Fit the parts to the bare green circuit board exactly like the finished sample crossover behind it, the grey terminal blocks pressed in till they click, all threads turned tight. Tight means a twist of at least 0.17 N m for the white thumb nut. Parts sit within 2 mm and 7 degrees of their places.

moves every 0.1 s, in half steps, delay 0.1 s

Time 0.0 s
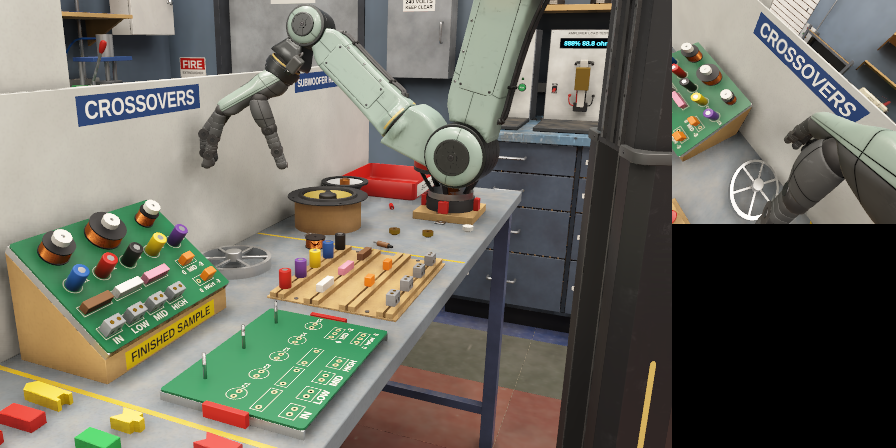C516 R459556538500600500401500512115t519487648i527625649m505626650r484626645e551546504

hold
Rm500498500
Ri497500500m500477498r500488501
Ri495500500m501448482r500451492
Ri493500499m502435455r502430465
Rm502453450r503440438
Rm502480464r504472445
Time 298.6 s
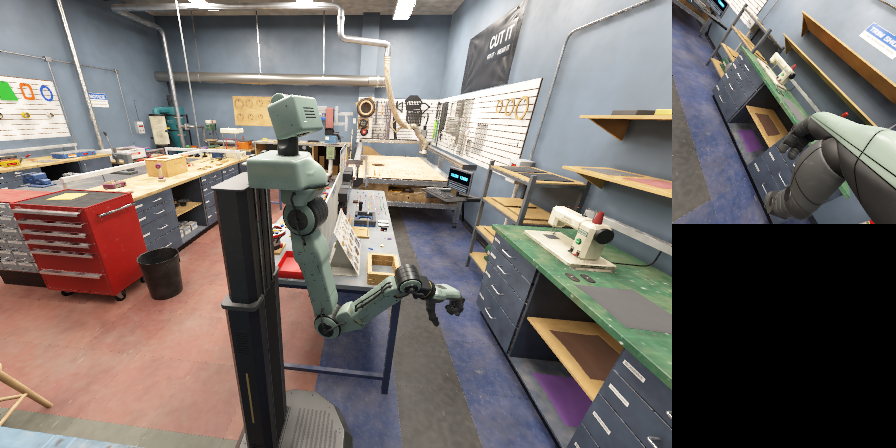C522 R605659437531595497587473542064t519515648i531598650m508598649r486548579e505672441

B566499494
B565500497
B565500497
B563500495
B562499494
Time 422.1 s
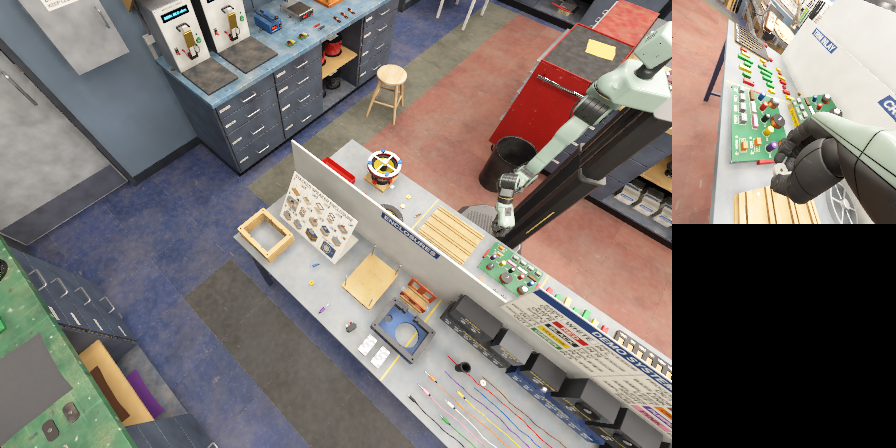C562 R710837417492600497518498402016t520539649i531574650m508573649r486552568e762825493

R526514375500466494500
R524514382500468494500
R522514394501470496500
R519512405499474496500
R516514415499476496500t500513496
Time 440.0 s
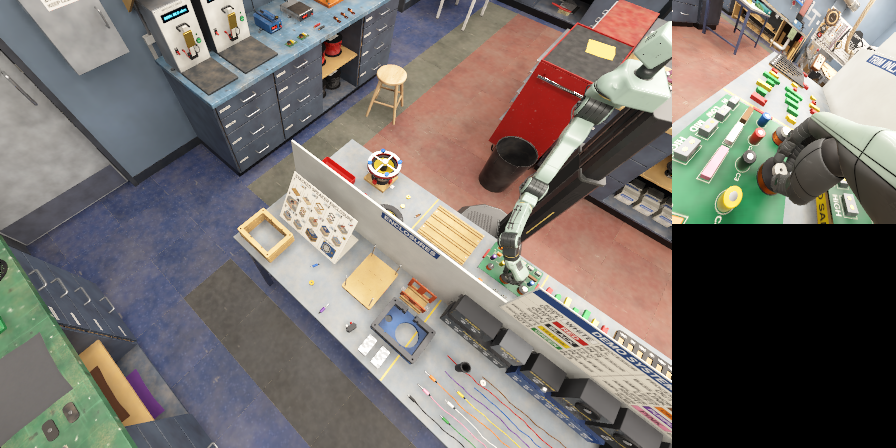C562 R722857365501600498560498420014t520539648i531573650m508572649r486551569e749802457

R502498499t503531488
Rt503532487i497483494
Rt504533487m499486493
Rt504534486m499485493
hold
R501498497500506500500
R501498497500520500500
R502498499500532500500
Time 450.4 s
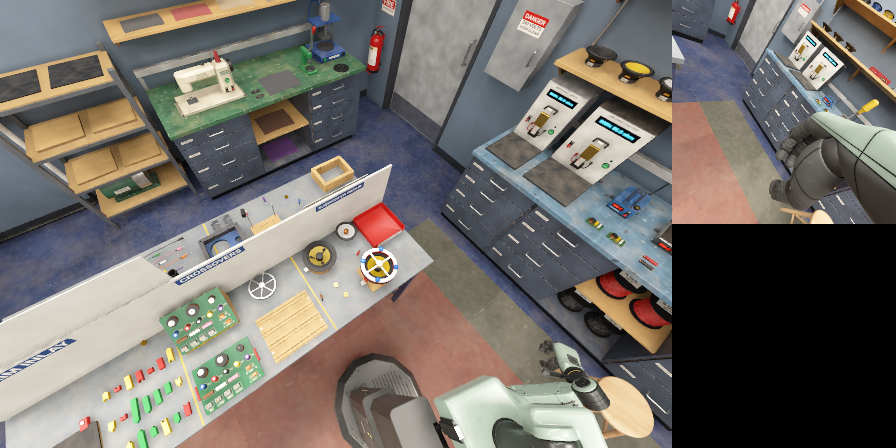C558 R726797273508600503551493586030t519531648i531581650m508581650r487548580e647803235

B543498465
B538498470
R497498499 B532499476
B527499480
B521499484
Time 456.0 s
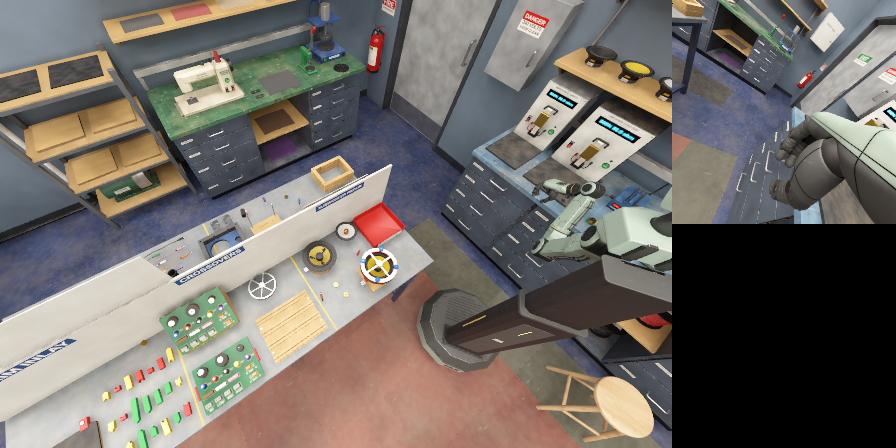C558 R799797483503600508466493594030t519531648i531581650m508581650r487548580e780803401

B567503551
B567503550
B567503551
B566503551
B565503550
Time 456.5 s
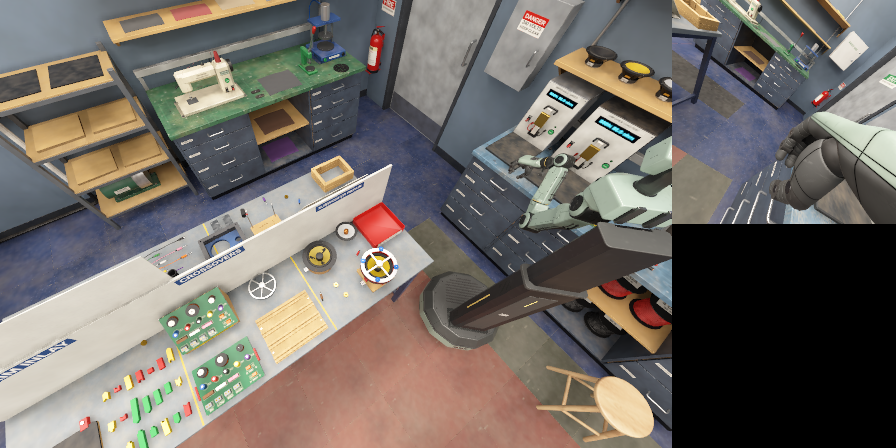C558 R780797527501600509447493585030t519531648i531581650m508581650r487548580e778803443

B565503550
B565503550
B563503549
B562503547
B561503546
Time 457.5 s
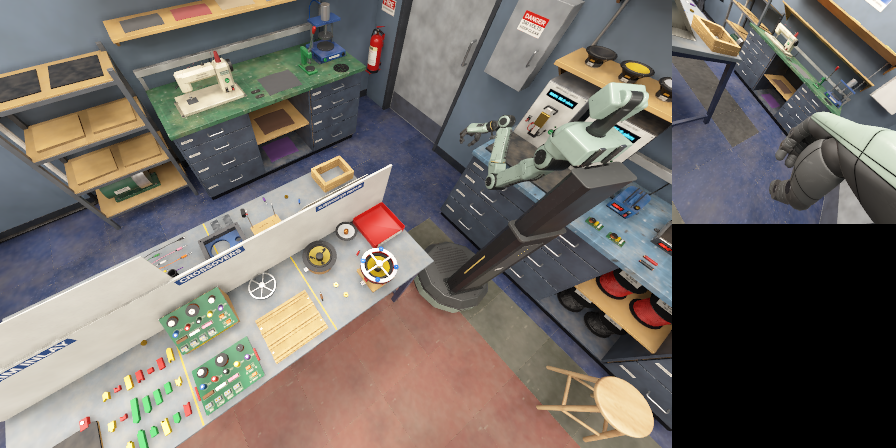C558 R721797593498600508419493559030t519531648i531581650m508581650r487548580e751803514

B552502539
B551502538
R500500500 B549502536
B546502534
B544502532
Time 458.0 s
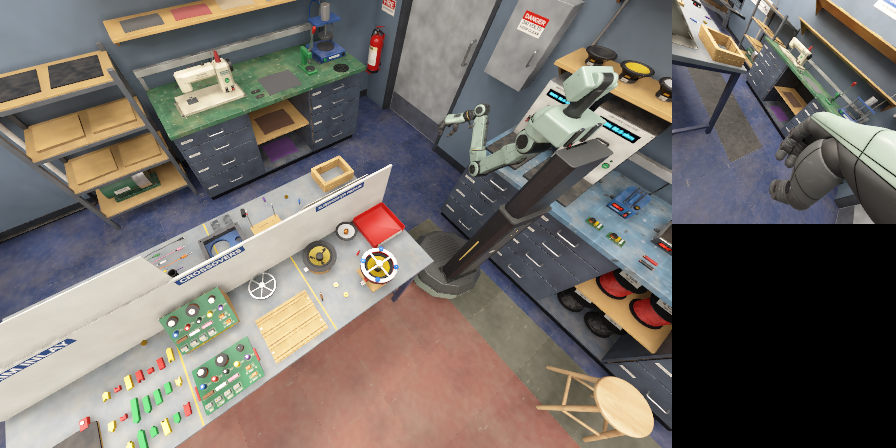C558 R690797613496600508411493545030t519531648i531581650m508581650r487548580e732803540

B542501530
B540501528
B538501528
B536501527
B533501524
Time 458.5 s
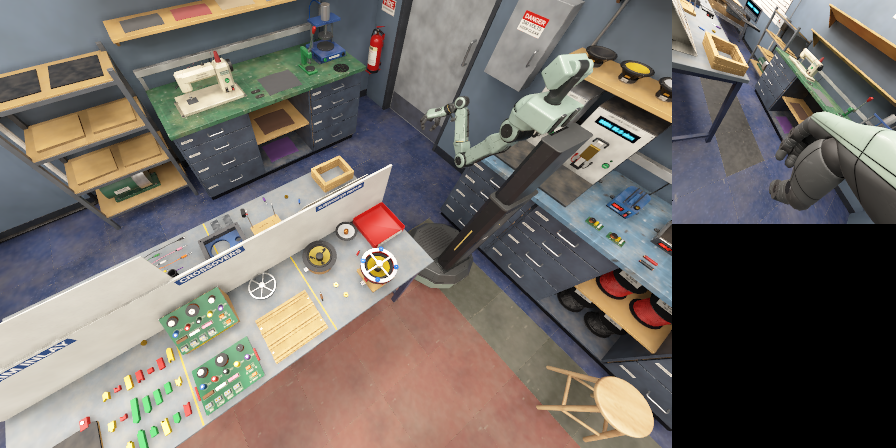C558 R663797626495600507406493534030t519531648i531581650m508581650r487548580e714803558

B530501522
B528501519
B526500517
R503500501 B523500515
B520500515
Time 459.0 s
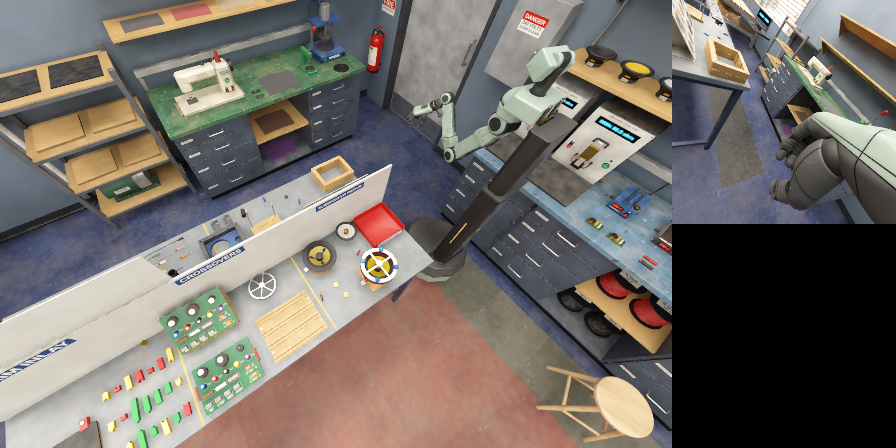C558 R643797633495600507403493525030t519531648i531581650m508581650r487548580e700803570

B518500514
B515500512
B512500510
B510500509
B508500508
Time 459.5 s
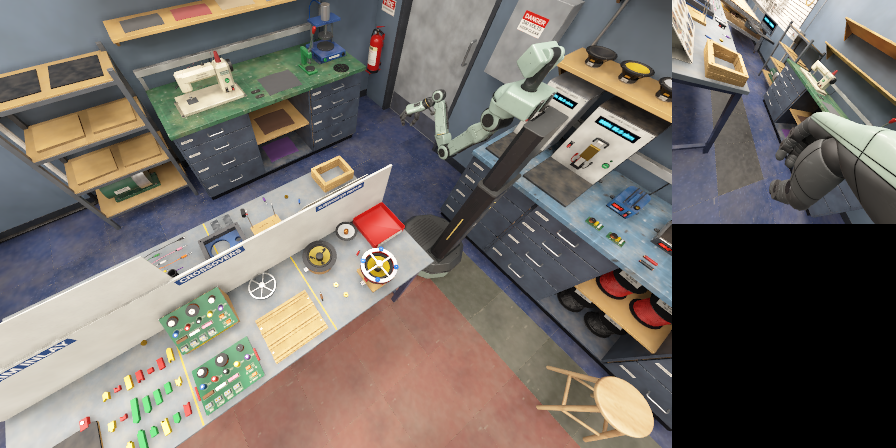C558 R633797636495600507402493520030t519531648i531581650m508581650r487548580e692803576

B504500505
hold
hold
B500500500
B503500500
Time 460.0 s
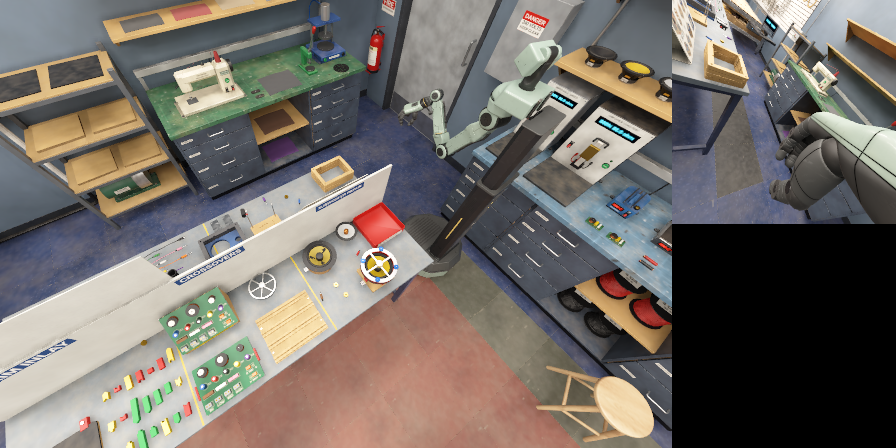C558 R630797637494600507402493519030t519531648i531581650m508581650r487548580e690803578

B507500500
B512500499
B517500499
B522500498
B527500498
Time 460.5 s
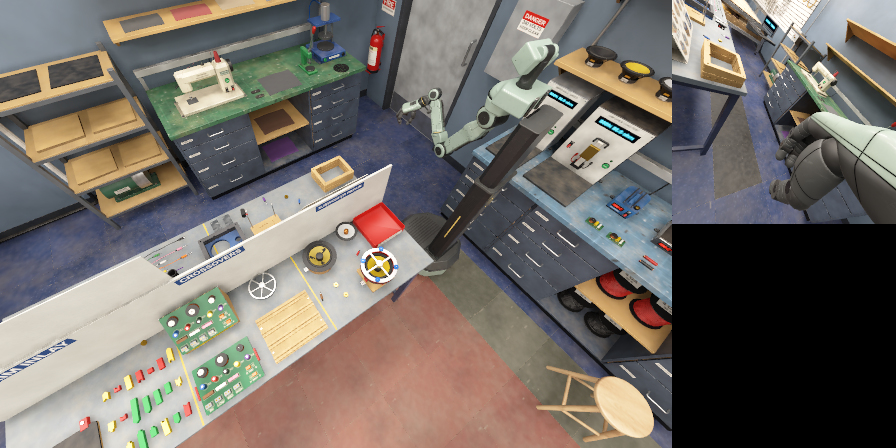C558 R627797640494600507402493519030t519531648i531581650m508581650r487548580e687803581

B531500497
B535500497
B539500497
B543500498
B547500498
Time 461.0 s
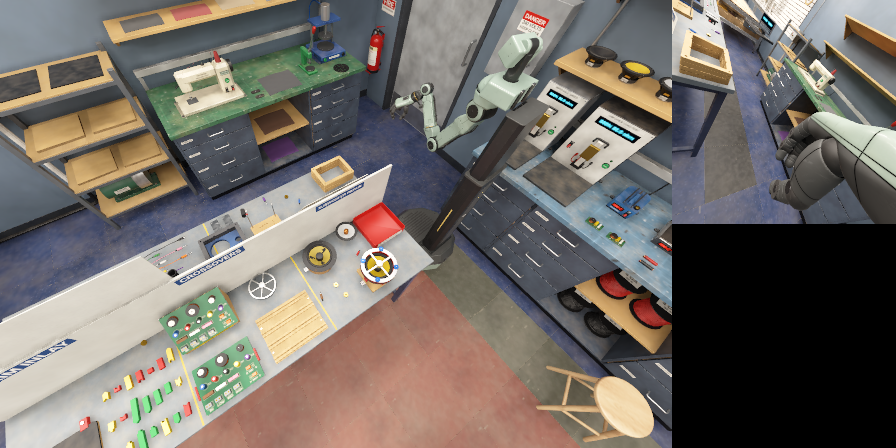C558 R616797654494600507402493519030t519531648i531581650m508581650r487548580e676803595

B550500498
B553500499
B556500499
B559499498
B561499498
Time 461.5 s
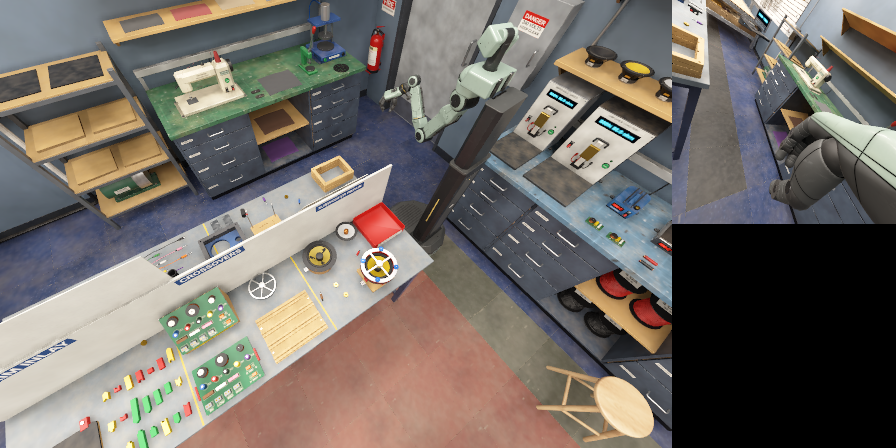C558 R599797677494600507402493520030t519531648i531581650m508581650r487548580e658803618

B563500500
B564500501
B564500499
B565500499
B566500499
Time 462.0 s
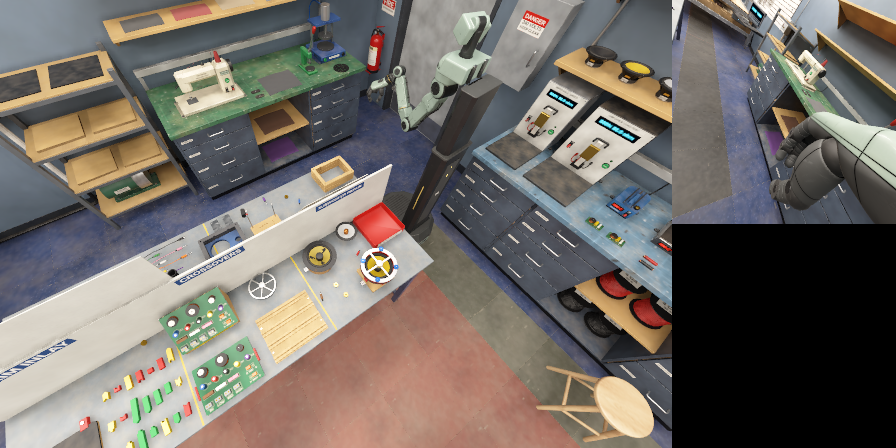C558 R578797705495600507402493520030t519531648i531581650m508581650r487548580e637803645

B566500499
B565500499
B564500499
B563500499
B561500499
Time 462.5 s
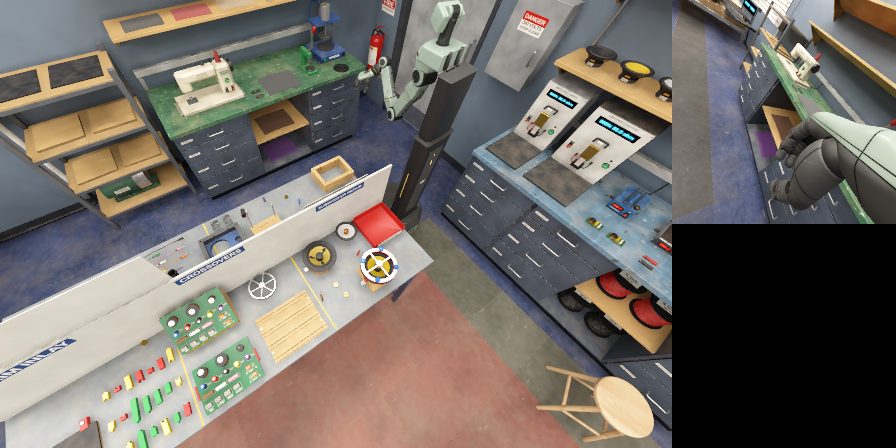C558 R556797734495600507402493520030t519531648i531581650m508581650r487548580e615803674

B559500499
B557500499
B554500499
B551500499
B548500499
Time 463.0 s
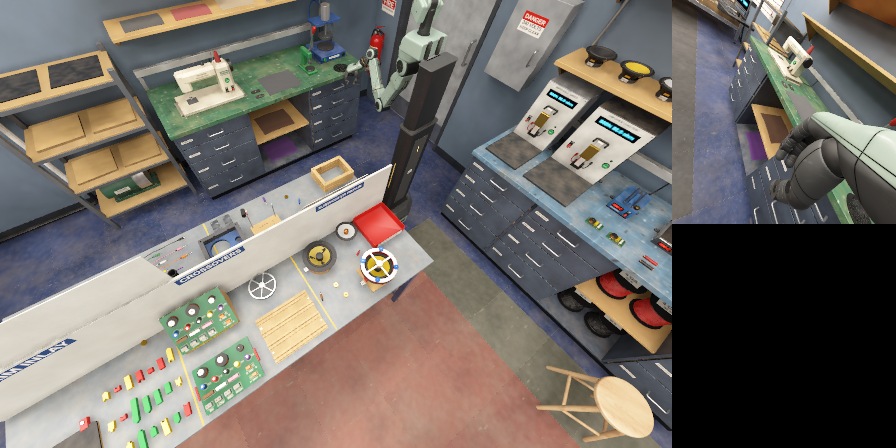C558 R538797758495600507402493521030t519531648i531581650m508581650r487548580e595803700

B545500499
B541500500
B537500500
B532500500
B528500499
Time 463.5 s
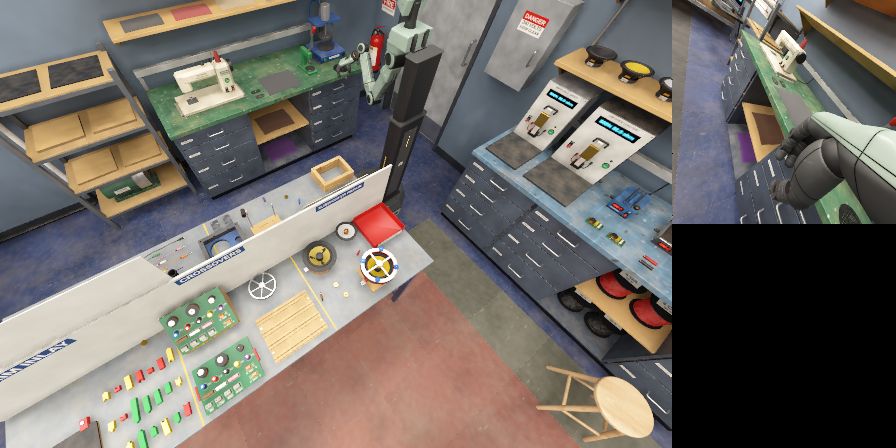C558 R522797779495600506402493521030t519531648i531581650m508581650r487548580e581803719

B523500499
B519500500
B514500500
B509500500
hold
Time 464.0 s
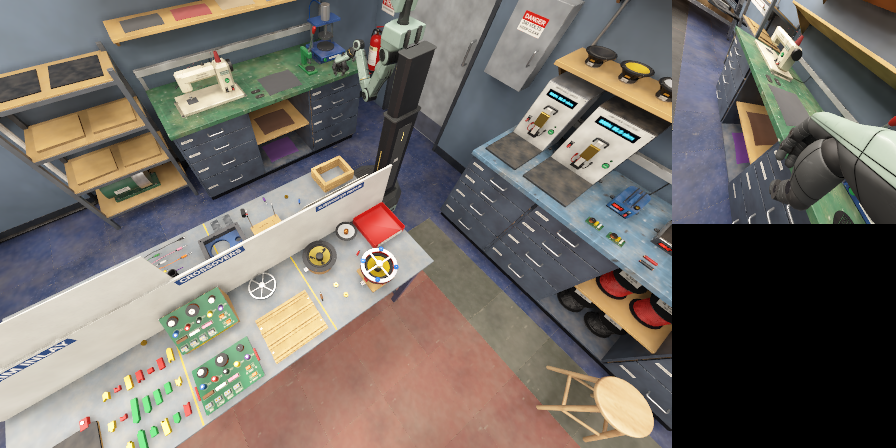C558 R515797789495600507403493521030t519531648i531581650m508581650r487548580e574803729

B502500503
B504500508
B509500514
B513500518
B517500523
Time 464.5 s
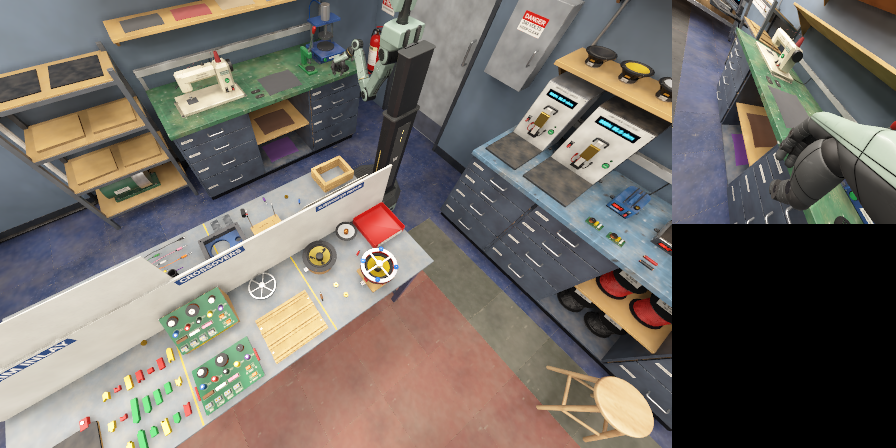C558 R512797789494600507402493520030t519531648i531581650m508581650r487548580e571803730

B521500528
R499500498 B524500533
B528501538
B531501543
B534501545
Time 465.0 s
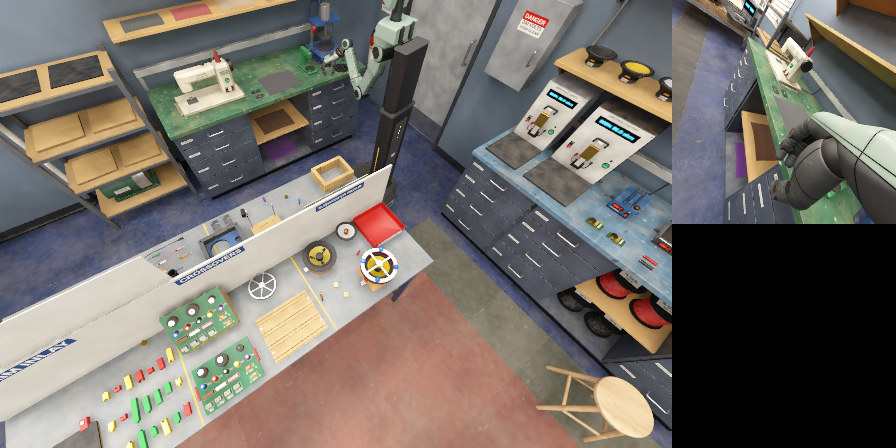C558 R491797787493600506401493508030t519531648i531581650m508581650r487548580e557803735

R497500499 B537501549
B540502554
B542502558
B544502560
B546503563
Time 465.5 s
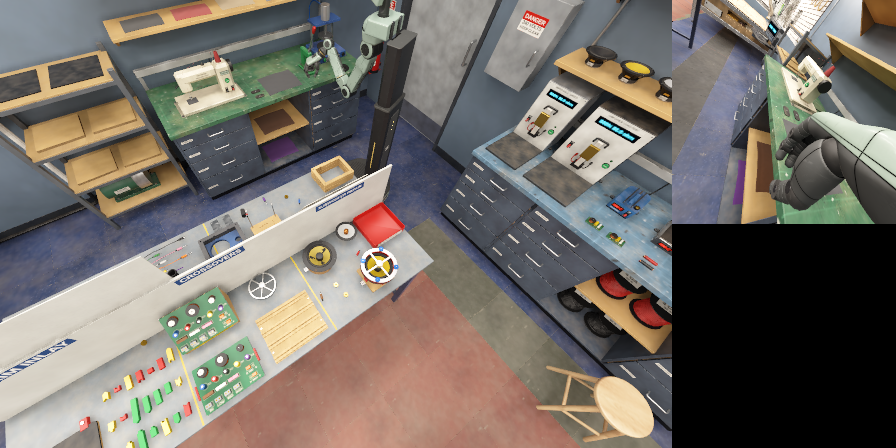C558 R456797778493600504401493488030t519531648i531581650m508581650r487548580e531803740

B548503565
B550503565
B550503566
B551503569
B551503569
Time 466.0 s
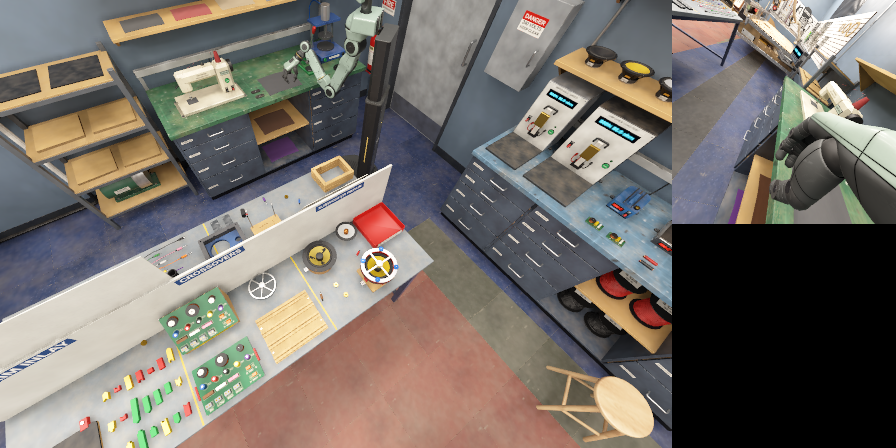C558 R416797757492600502407493464030t519531648i531581650m508581650r487548580e498803739

B552504569
B551504569
B550503566
B549503565
B548503565
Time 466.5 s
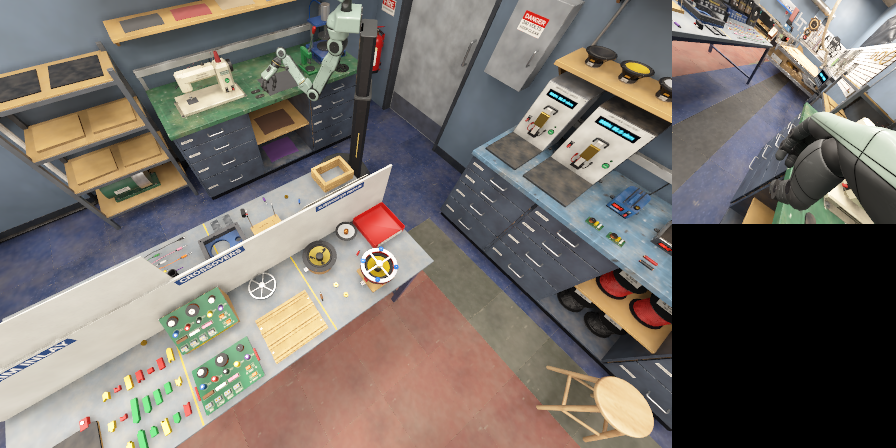C558 R380797724492600500420493441030t519531648i531581650m508581650r487548580e464803729

B547503563
B545503560
B543503558
B541503554
B538502549
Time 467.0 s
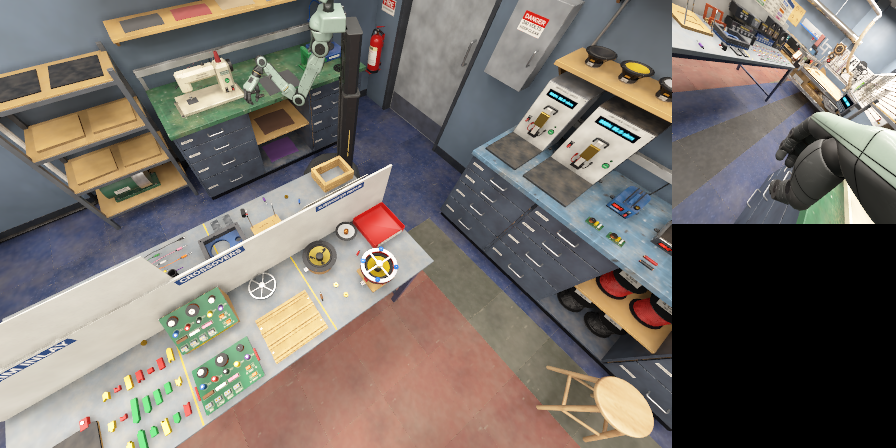C558 R357797688492600498437493423030t519531648i531581650m508581650r487548580e437803712

B535502545
B532502543
B529502539
B525502532
R501500502 B522501527
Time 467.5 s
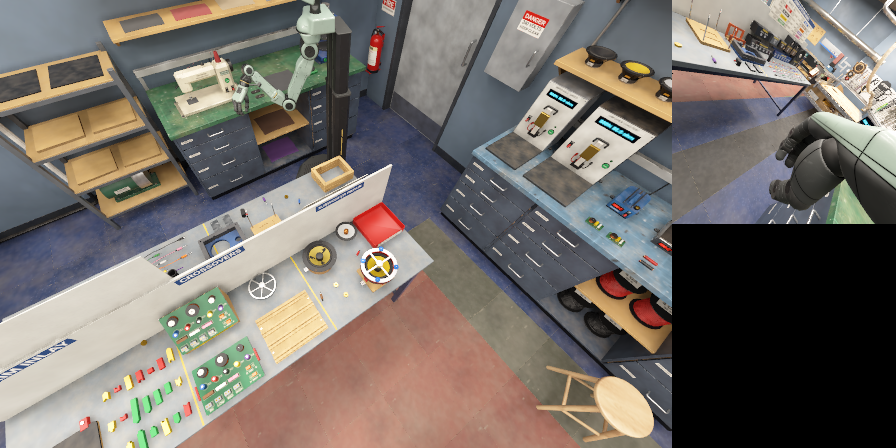C558 R345797657492600497451493413030t519531648i531581650m508581650r487548580e420803696

B518501523
B514501519
B510501515
R501498502 B506501509
hold
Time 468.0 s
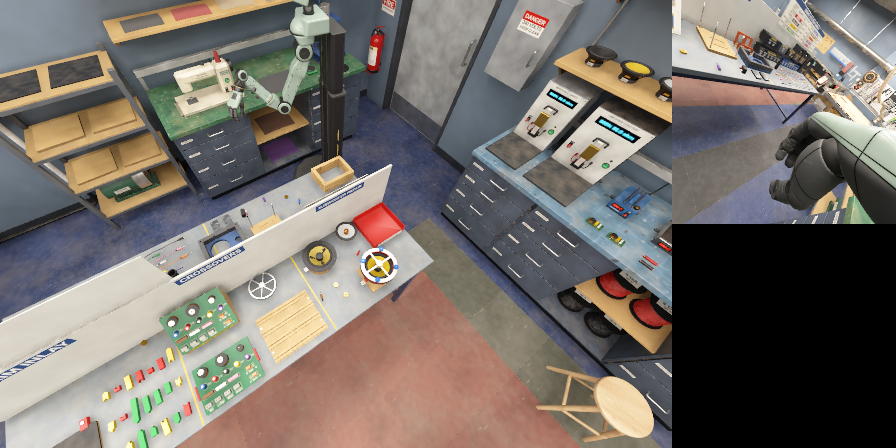C558 R341797644492600496458493409030t519531648i531581650m508581650r487548580e413803688

hold
hold
hold
hold
hold
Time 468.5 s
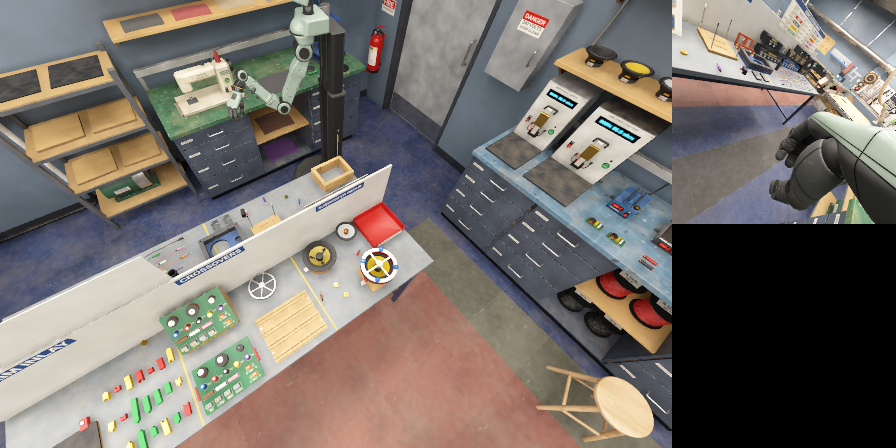C558 R341797642492600496459493409030t519531648i531581650m508581650r487548580e412803687

hold
hold
B501500500
B503500500
B507500501
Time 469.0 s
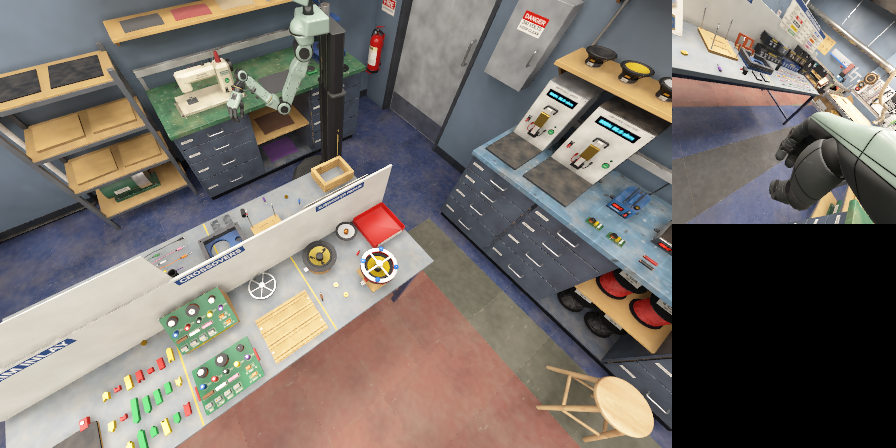C558 R341797642492600496459493409030t519531648i531581650m508581650r487548580e412803687

B511500501
B515500500
B518500500
B521500500
B525500501
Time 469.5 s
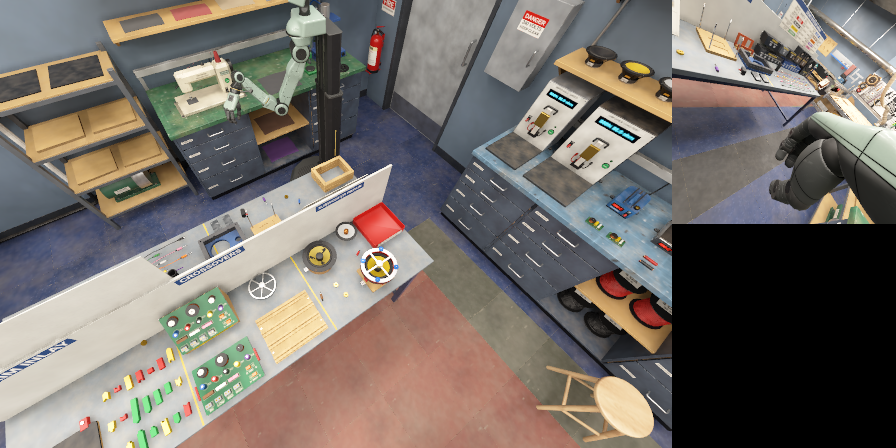C558 R336797637492600496461493408030t519531648i531581650m508581650r487548580e407803683

B529500501
B532500501
B534499502
B537499503
B541499505
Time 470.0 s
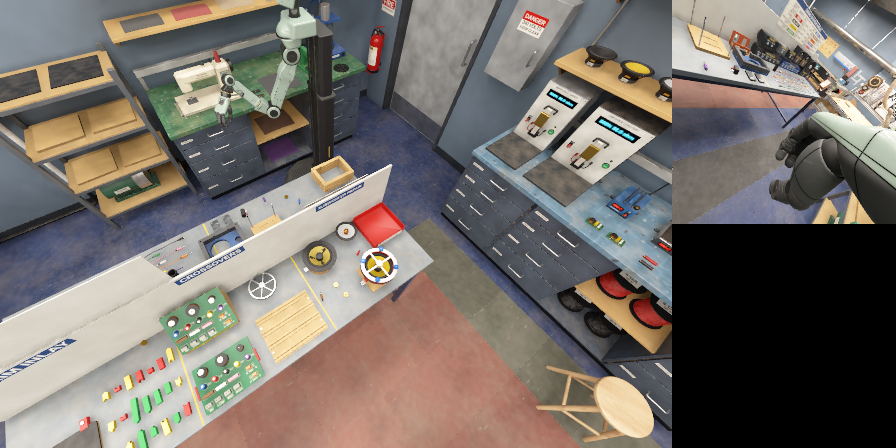C558 R323797627492600496463493408030t519531648i531581650m508581650r487548580e393803675

B544500507
B547500509
B549500509
B552500509
B554500510
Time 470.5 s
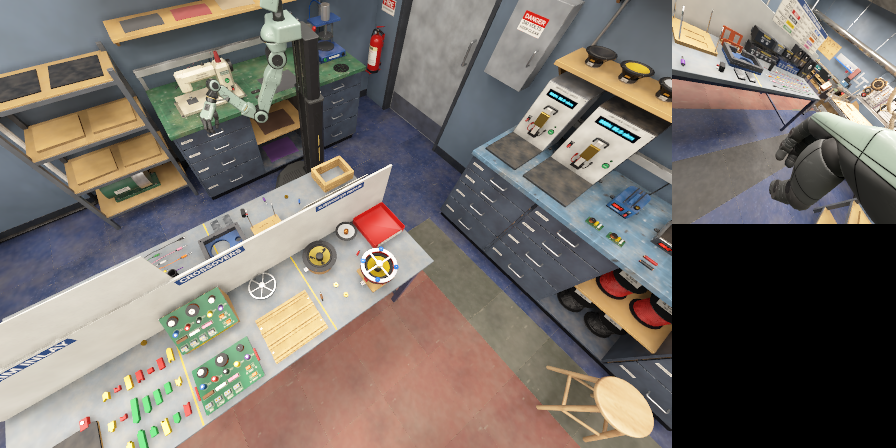C558 R306797613493600496465493407030t519531648i531581650m508581650r487548580e371803661

B556500511
B558500512
B560500512
B561500513
B562500514
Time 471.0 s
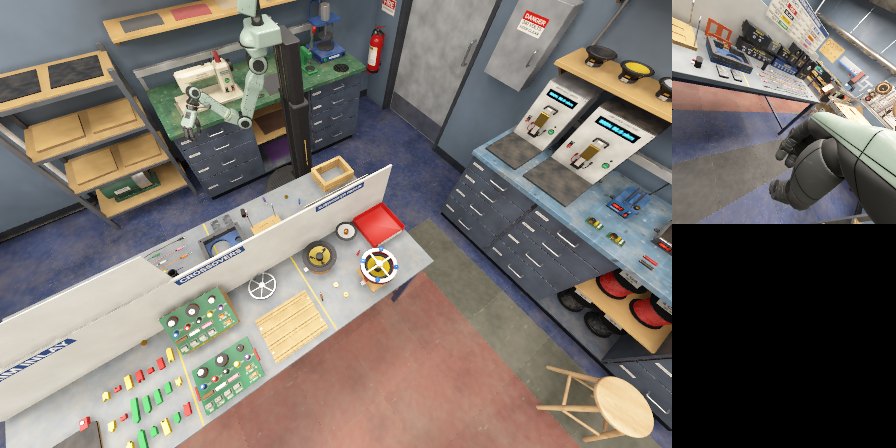C558 R279797590493600495469493405030t519531648i531581650m508581650r487548580e345803643

B564500514
B565500514
B566501515
B566501515
B567500513
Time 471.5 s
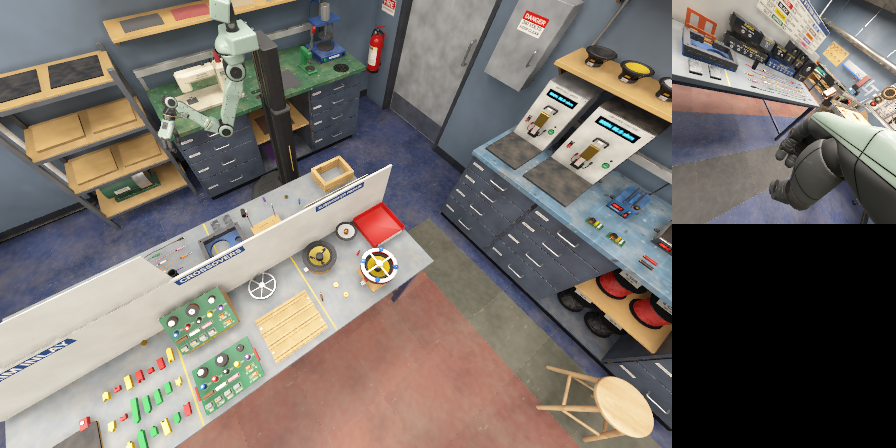C558 R254797564493600495474493404030t519531648i531581650m508581650r487548580e317803620

B567500512
B567501515
B567501515
B567501513
B566501513
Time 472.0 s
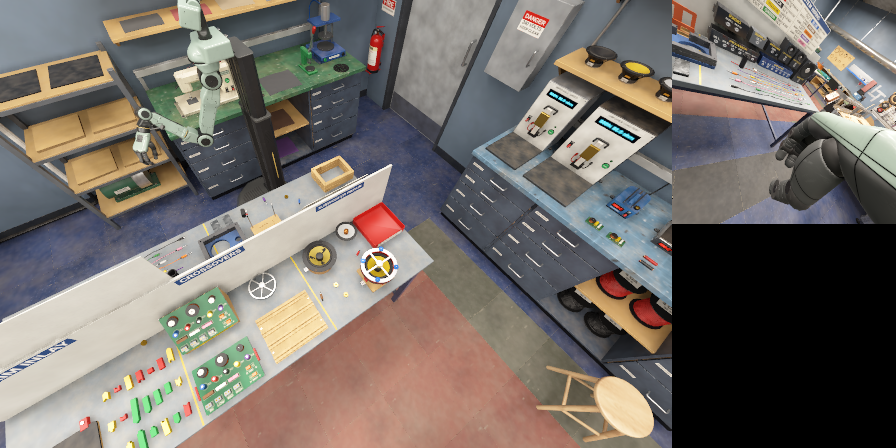C558 R228797536493600494479493402030t519531648i531581650m508581650r487548580e288803595

B565501513
B564501512
B563501512
B561501512
B560501511
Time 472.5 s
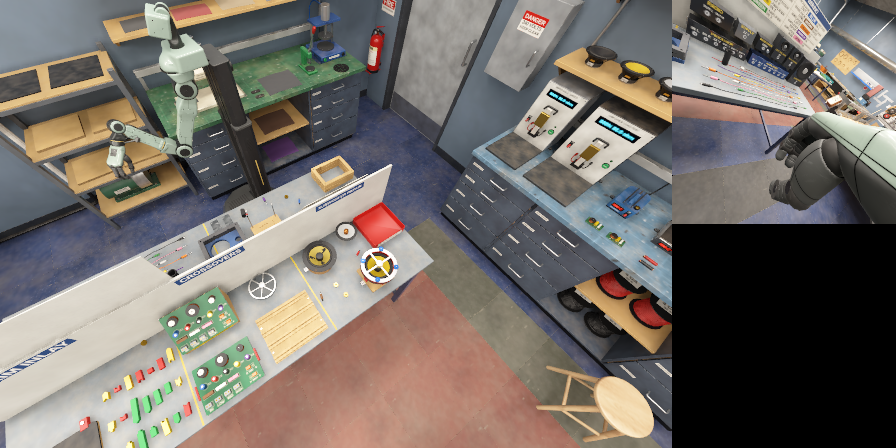C558 R205797508494600494484493401030t519531648i531581650m508581650r487548580e262803570

B559500511
B557500510
B554501512
B552501512
B550500509
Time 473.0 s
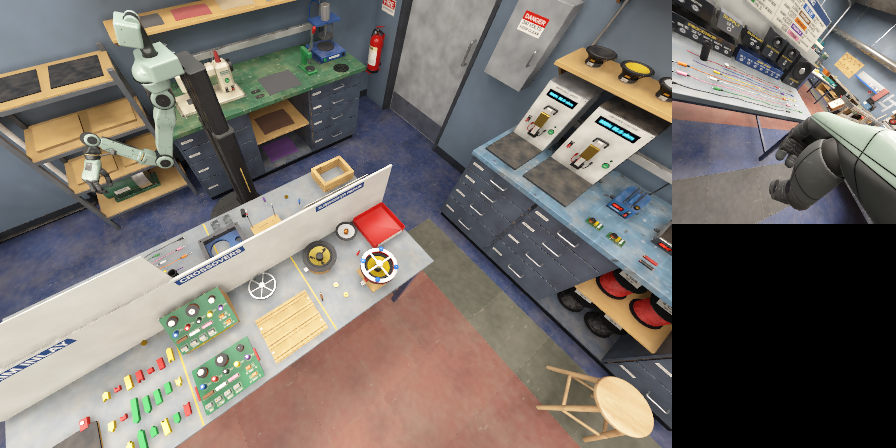C558 R187797484494600494488493401030t519531648i531581650m508581650r487548580e239803546

B547500508
B544500510
B542500509
B539500508
B536500508
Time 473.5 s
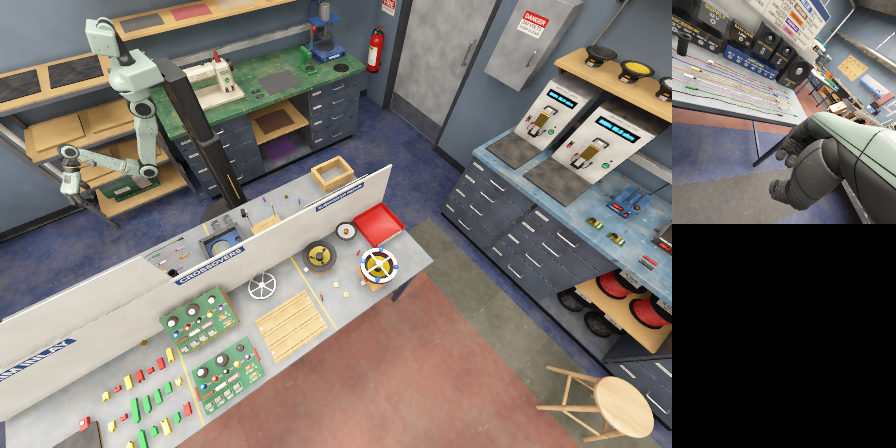C558 R170797460494600494492493401030t519531648i531581650m508581650r487548580e222803527

B532500507
B529500506
B526500506
B523500505
B519500504
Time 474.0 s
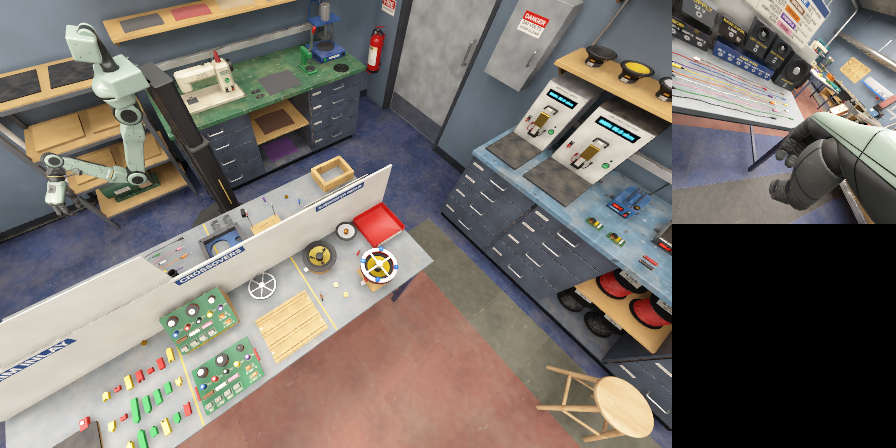C558 R161797447494600494494493400030t519531648i531581650m508581650r487548580e211803513

B515500503
B511500503
B508500502
B505500501
hold
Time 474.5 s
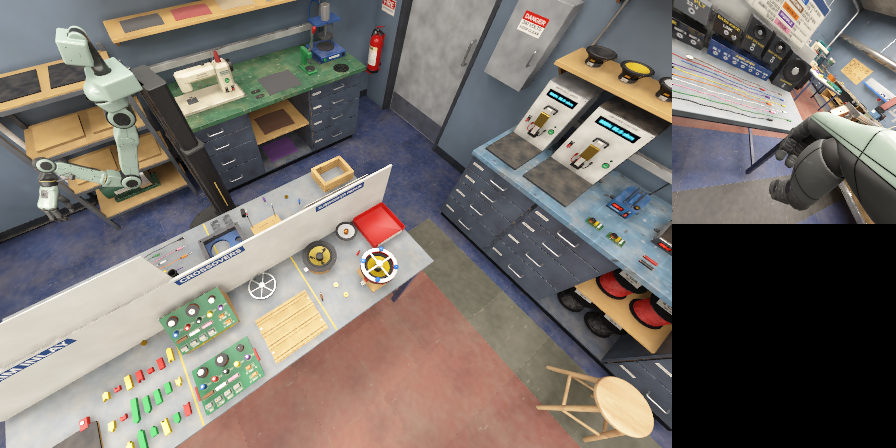C558 R156797439494600494496493400030t519531648i531581650m508581650r487548580e206803507

hold
hold
R510502494
R523506484
R547510469
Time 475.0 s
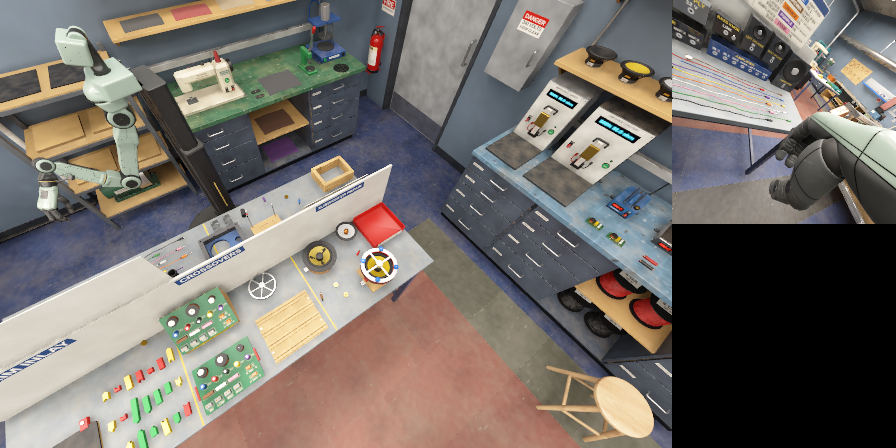C558 R157797438494600493496493400030t519531648i531581650m508581650r487548580e206803506

R568514457
R587518443502502499500
R603522434
R608524428501502497500
R610524427
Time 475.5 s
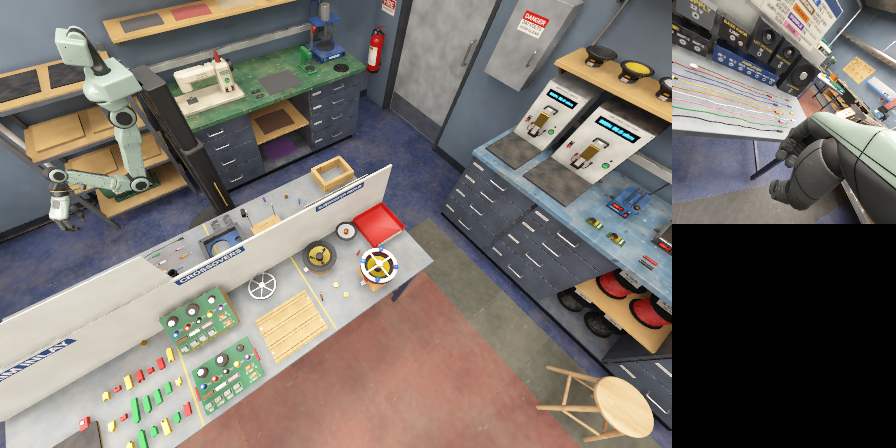C558 R177802425495600495495495400030t519531648i531581650m508581650r487548580e218806504

R611524429
R611524429499500498500
R608524428
R608524428499502498500
R610524427
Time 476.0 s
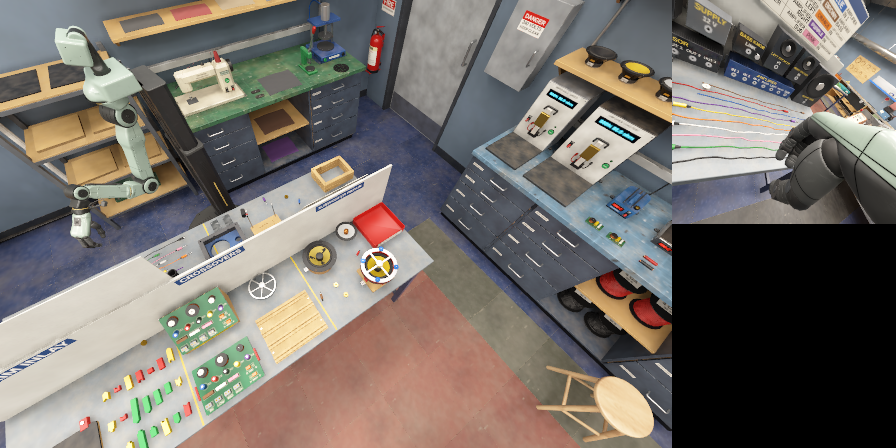C558 R208809405496600496494496400030t519531648i531581650m508581650r487548580e230807500

R610524427500500496500
R608524428
R608524428499502498500
R610524427499502498500
R610522427
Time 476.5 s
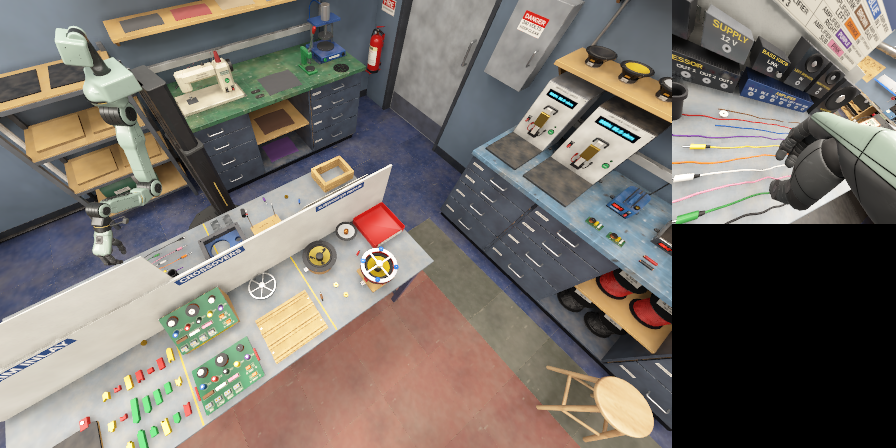C558 R238816385497600497492497400030t519531648i531581650m508581650r487548580e240804490

R610522427498500497500
R608524428498502497500
R602530429
R595536436499500498500
R568552454
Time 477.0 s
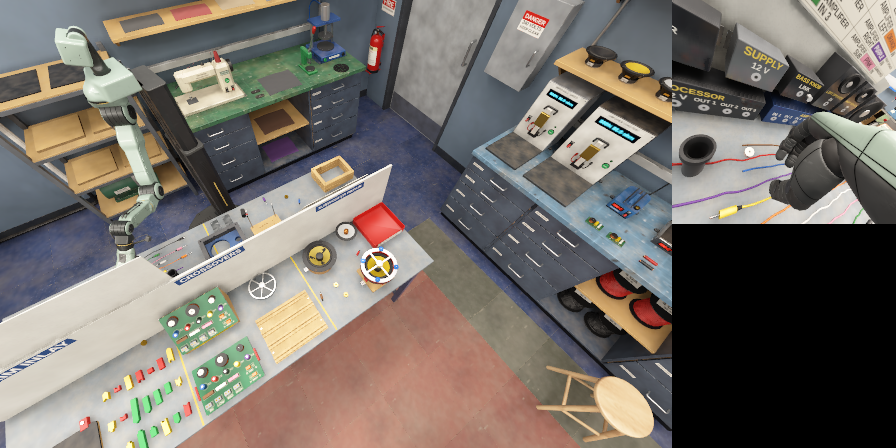C558 R268823366499600498491498400031t519531648i531581650m508581650r487548580e252797477

R539566472
R515556486498502497500
R503536493
R499518498
hold
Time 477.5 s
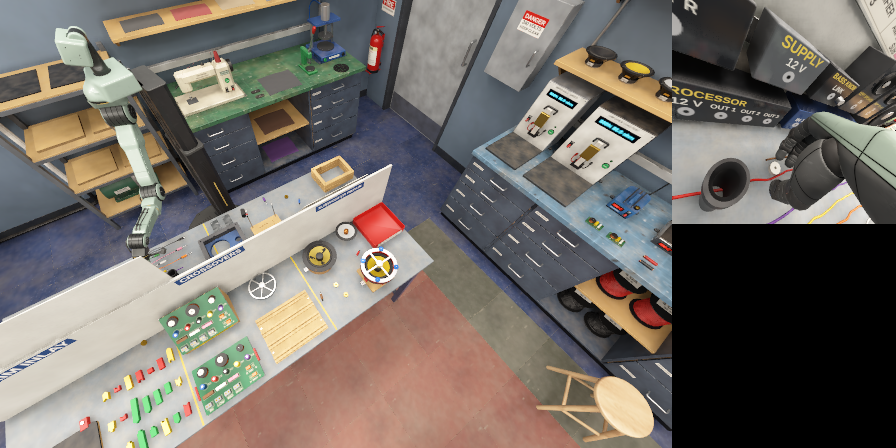C558 R279836359500600498490498400031t519531648i531581650m508581650r487548580e257793473

hold
hold
hold
hold
R497508490
R493518481
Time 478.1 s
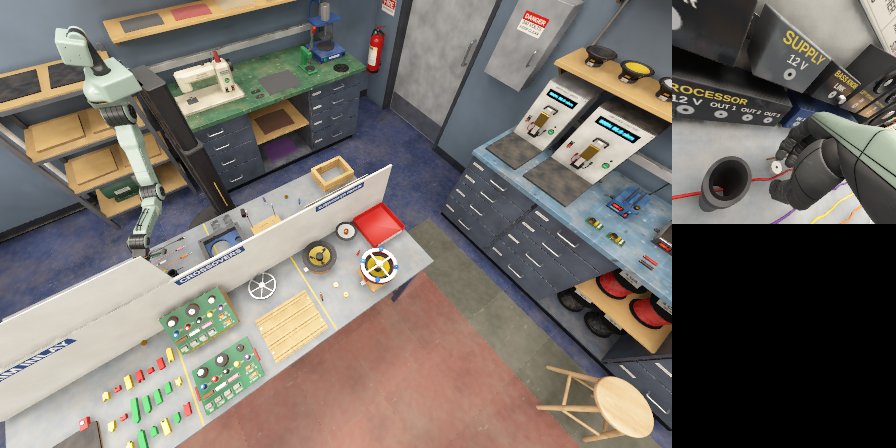C558 R279837358500600498490498401031t519531648i531581650m508581650r487548580e257793473

R491528473i500499500
R490536471
R493536481
R497528495
R500514500
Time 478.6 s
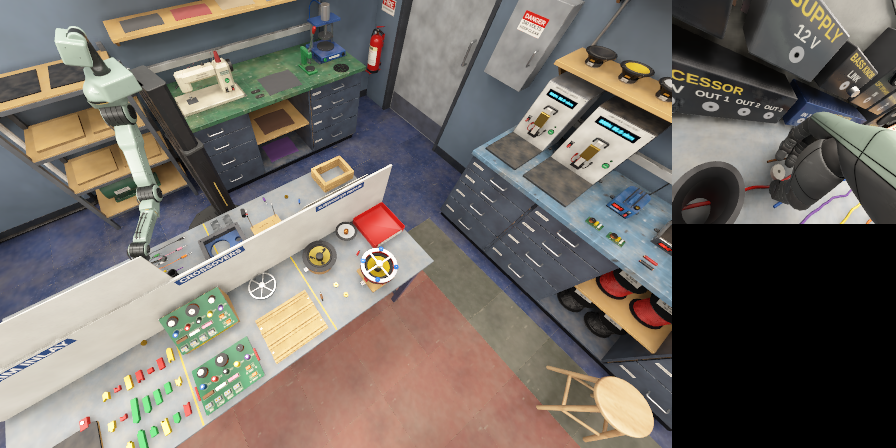C558 R277846352500600498490498400030t519531648i531580650m508581650r487548580e256790468

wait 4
Rt501501500
R500502500
hold
hold
Rt500503500i500497500m500497500
Rt500505500i500496500m500496500
Ri500496500m500495500
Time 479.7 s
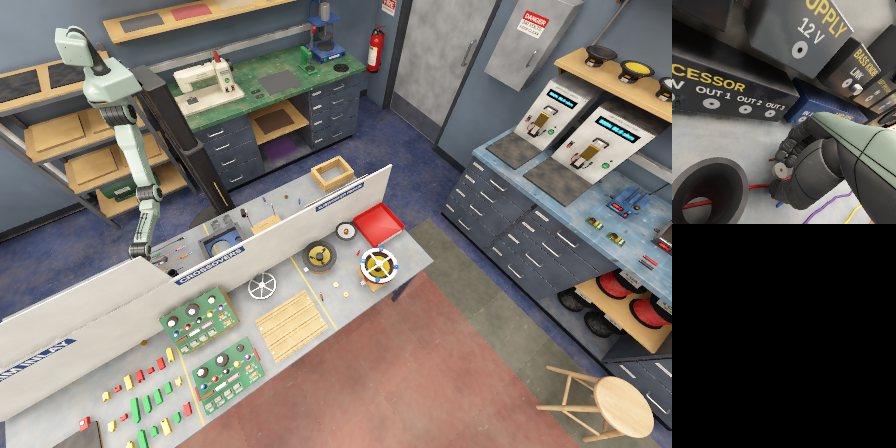C558 R277847352500600498490498401028t519532649i531579650m508579650r487548580e256790468

Rt500505500i500495500m500495500
Rt500504500i500495500m500495500
R499502498t500504500i500495500m500495500
Rt500503499i500499499m500499499
Rt501508498i499498499m500498499r500500498
R500502500t501513496i499496498m500497498r500500496
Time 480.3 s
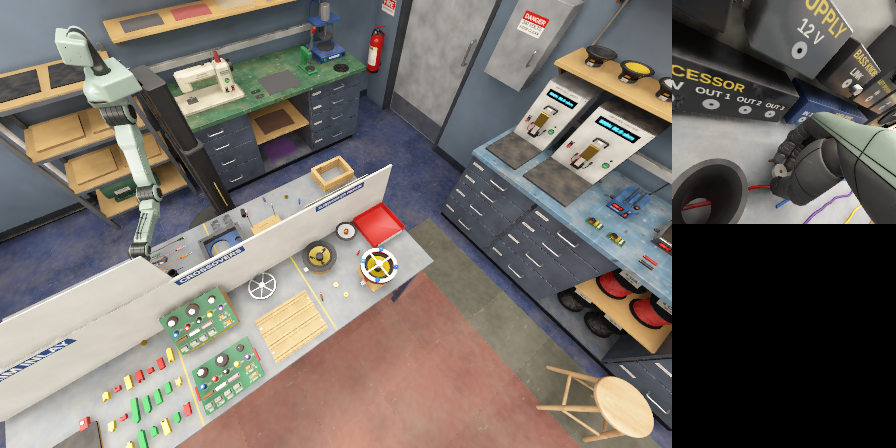C558 R277847352500600498490498401019t519535649i531573650m508573650r487548580e256790468

Rt501513496m499495498
R500496500t501513497i499494499m499494498r500500496
R500484500t501511497i499493498r500500497
R500466500r500500497
R500446500r500501497
